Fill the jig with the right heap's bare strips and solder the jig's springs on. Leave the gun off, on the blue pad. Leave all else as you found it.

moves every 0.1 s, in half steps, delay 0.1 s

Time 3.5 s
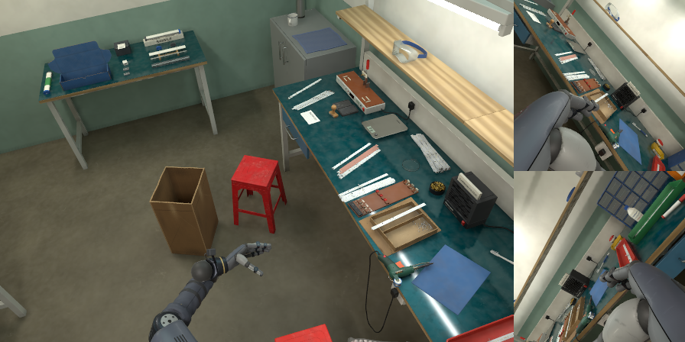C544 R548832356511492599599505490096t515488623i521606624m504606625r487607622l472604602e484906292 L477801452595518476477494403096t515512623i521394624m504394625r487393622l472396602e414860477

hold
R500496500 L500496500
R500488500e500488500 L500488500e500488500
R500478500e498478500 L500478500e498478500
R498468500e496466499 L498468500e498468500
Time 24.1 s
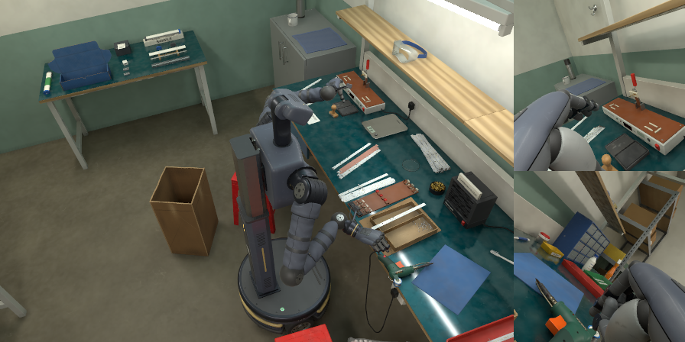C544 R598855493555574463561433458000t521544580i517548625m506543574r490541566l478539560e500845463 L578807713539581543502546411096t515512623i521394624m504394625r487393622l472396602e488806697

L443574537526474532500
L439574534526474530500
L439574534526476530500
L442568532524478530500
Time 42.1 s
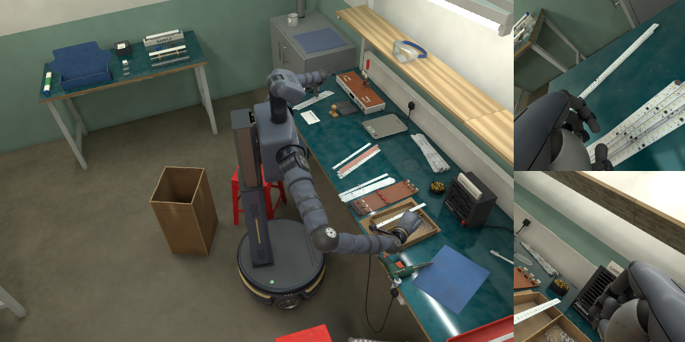C544 R630848525547571553546429553000t521544580i517548624m506543574r490541566l478539560e531796467 L550870803500600500553500415007t517469606i518437608m506457574r490460566l479461560e498804736

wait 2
L487520503495494495500
L476538509490488492500
R500498502 L475542511489486494500
L482534508491490496500
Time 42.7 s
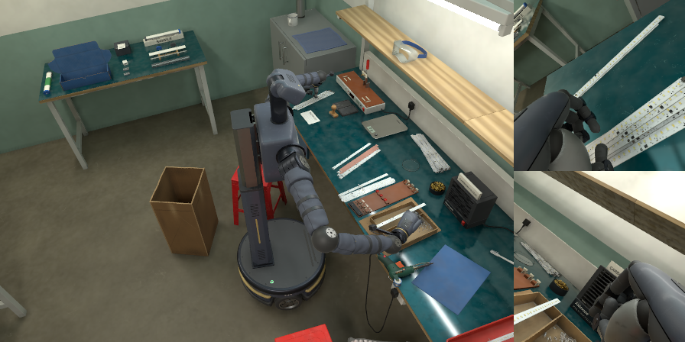C544 R630848525547571553546429553000t521544580i517548624m506543574r490541566l478539560e531796467 L547874804503600496556495417007t517469606i518437608m506457574r490460566l479461560e498805736

R500500500 L491526502495496497500
L498518502
hold
L500502500
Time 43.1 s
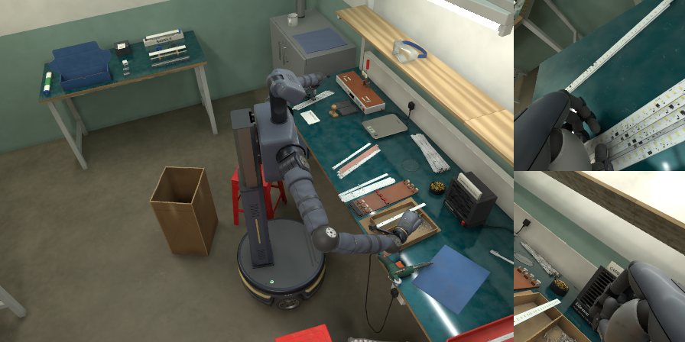C544 R630848526547571553546429553000t521544580i517548624m506543574r490541566l478539560e531796467 L545880805506600492560490420007t517469606i518437608m506457574r490460566l479461560e500809735

L500500500
hold
hold
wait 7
L500502500498498498500
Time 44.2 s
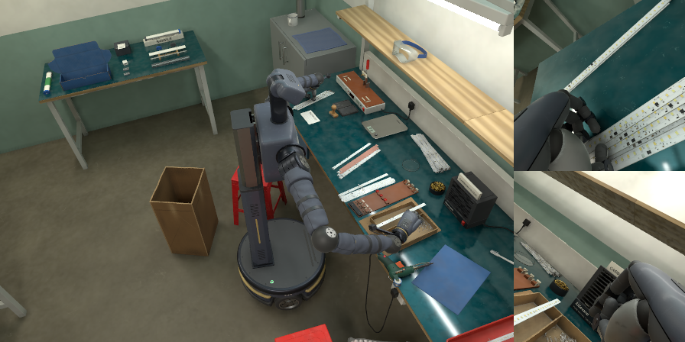C544 R630848526547571553546429553000t521544580i517548624m506543574r490541566l478539560e531796467 L545881805506600492560491420007t517469606i518437608m506457574r490460566l479461560e500809735

L500502500493498494500
L500502500493500494500
hold
L500500502498500500500
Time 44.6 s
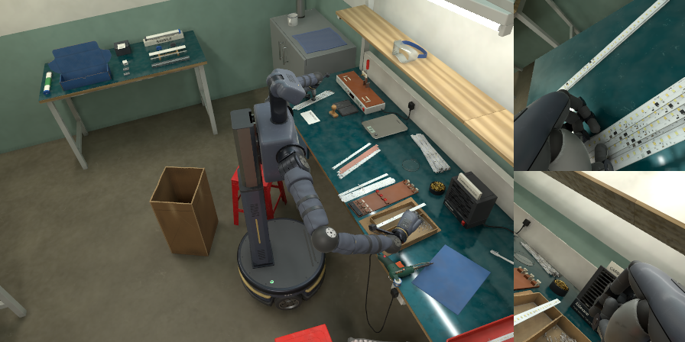C544 R630848526547571553546429553000t521544580i517548624m506543574r490541566l478539560e531796467 L545881805509599489560486421006t517468606i518437608m506457574r490460566l479461560e500809735

hold
L500502500
hold
hold
hold
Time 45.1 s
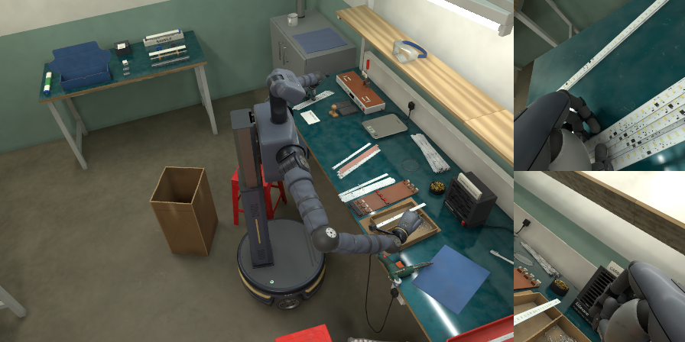C544 R630848526547571553546429553000t521544580i517548624m506543574r490541566l478539560e531796467 L545881805509599488560485421006t517469606i518437608m506457574r490460566l479461560e500809735

hold
L500502500497500497500
L500502500493502494500
L500502500493502494500
hold
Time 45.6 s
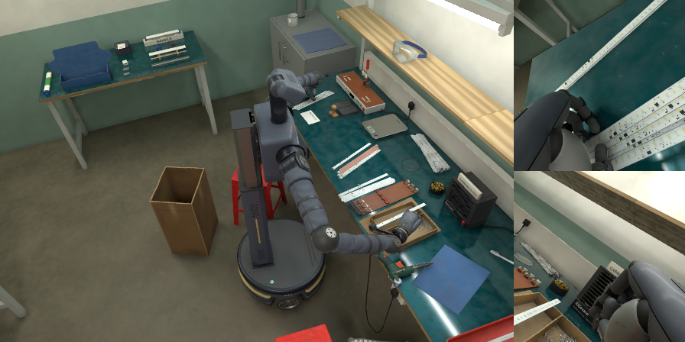C544 R630848525547571553546429553000t521544580i517548624m506543574r490541566l478539560e531796467 L545881805511598486559482421007t517469606i518438607m506457574r490460566l479461560e500809735

hold
L500502500
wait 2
Lt500495500i500504501
L500500500
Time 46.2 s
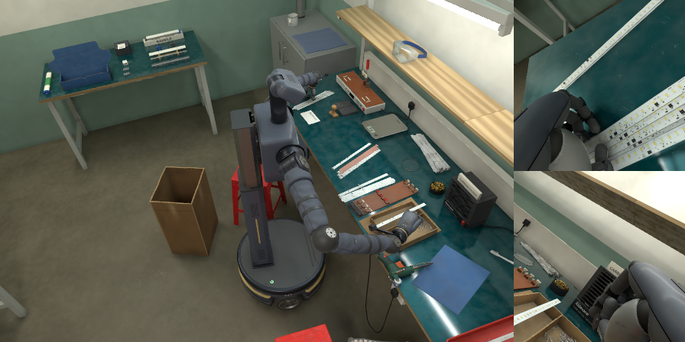C544 R630848525547571553546429553000t521544580i517548624m506543574r490541566l478539560e531796467 L545881805512598485559480421006t517469606i518438607m506457574r490460566l479461560e500809735

Li500505500
Lt500501499i500501499
Lt501498498i501504498m500500498r500500499l500500499
L500500500t501497497i501505497m500500497r500500497l501500497
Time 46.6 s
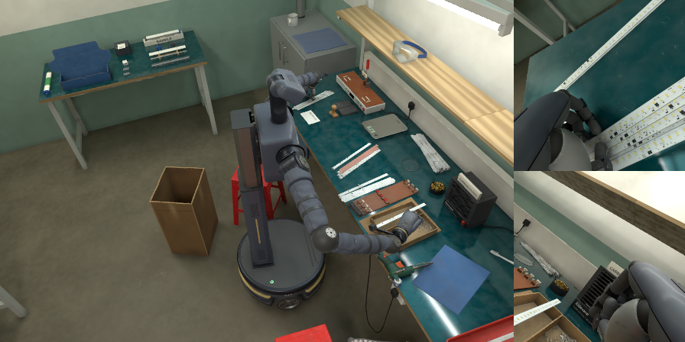C544 R630848526547571553546429553000t521544580i517548624m506543574r490541566l478539560e531796467 L545881805512598484559480421003t517467607i518440608m506457574r490460566l479461560e500808735

Li501504498m500500497
Lt500495498i501505498m500500497r500500497l501499497
Lm500500497r500500497l501500497
Lm500500497l500500498
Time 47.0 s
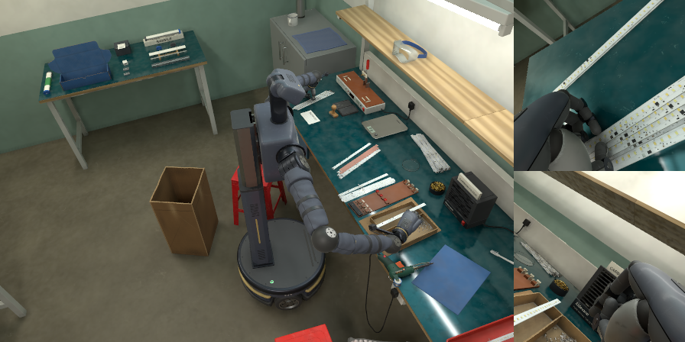C544 R630848526547571553546429553000t521544580i517548624m506543574r490541566l478539560e531796467 L545881805512598484559480421003t518467606i519441608m506457570r490460562l479460556e500809735

Lm500500497r500500497l500500498
L500496500
L500488500m500500497r500499497l500499498
L500478500
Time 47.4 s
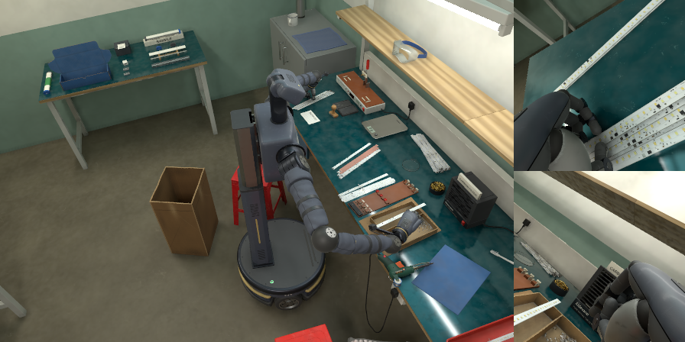C544 R630848526547571553546429553000t521544580i517548624m506543574r490541566l478539560e531796467 L545880805512598484559480421003t518467606i519441608m506457567r490460559l479460554e500808735

L500468500m500500497l500499498
L500462498m500499498r500499499
L498460500
L500470500
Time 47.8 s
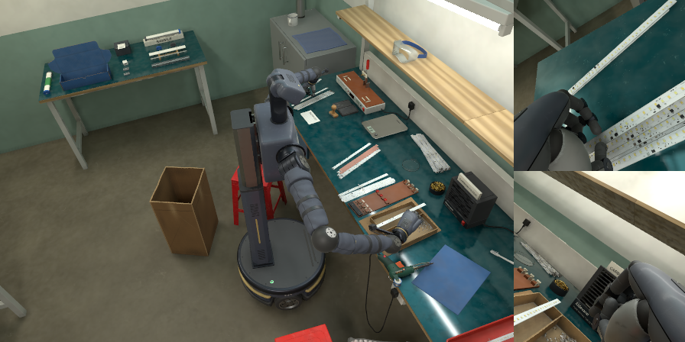C544 R630848526547571553546429553000t521544580i517548624m506543574r490541566l478539560e531796467 L545873805512598485559480421004t518467606i519441608m506456564r490459557l478459551e498805736

L500484500m500499499r499499499l500499499
hold
hold
L504472472502514500500
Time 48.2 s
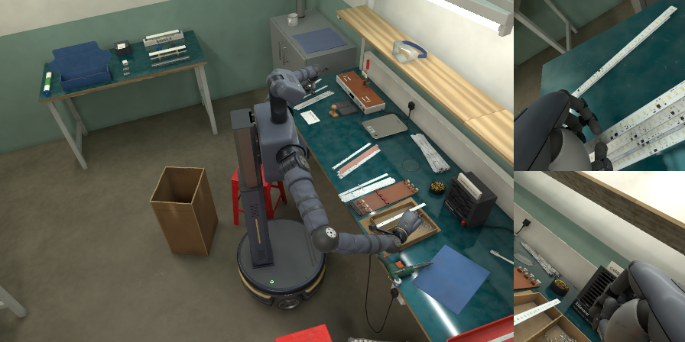C544 R630848526547571553546429553000t521544580i517548624m506543574r490541566l478539560e531796467 L545870805512598484559480421004t518467606i519441608m506455563r490458556l478458551e496803737

L509444441502530498500
L513430423501536496500
L516434418499538496500e486326499
L519444414498538498500e495356485
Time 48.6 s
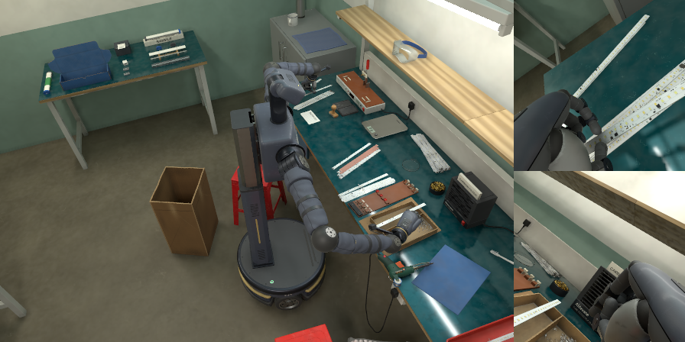C544 R630847526547570553546429553000t521544580i517548624m506543574r490541566l478539560e531796467 L547859793510598484541481411004t518467606i519441608m506455562r490458556l478458551e488782739

L517454416498536498500
L519468412500536498500
L524476409501538496500
L528486408499538496500
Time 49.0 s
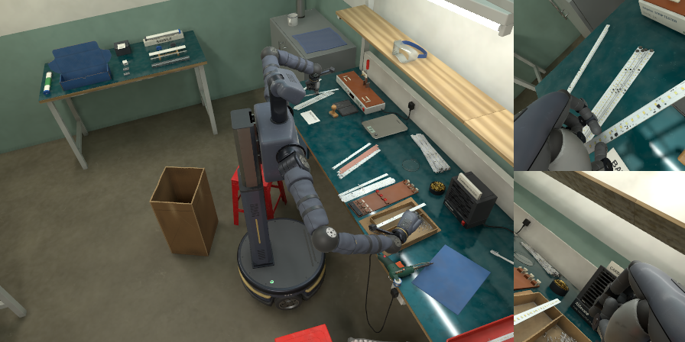C544 R630848526547571553546429553000t521544580i517548624m506543574r490541566l478539560e531795467 L552850774507598483514482403004t518467606i519441608m506455562r490458556l478458551e486758735

L533494407499536496500
L535500407501536496500
L533502407500536498500
L533500407500536498500e508504502
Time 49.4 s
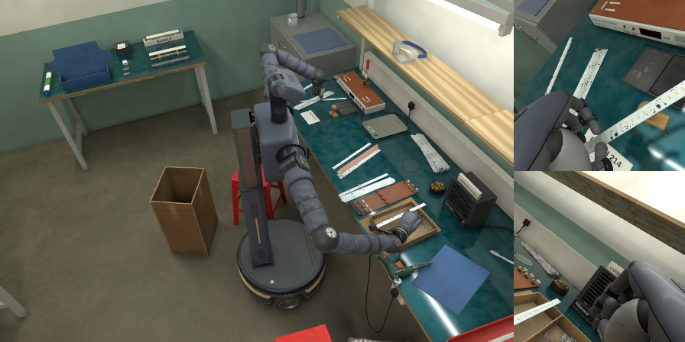C544 R630848526547571553546429553000t521544580i517548624m506543574r490541566l478539560e531795467 L559849754505598482487483402004t518467606i519441608m506455562r490458556l478458551e485753734

L533500407501536496500e509510504
L535500405501536496500e508522508
L535502405501536496500
L533502407501536496500
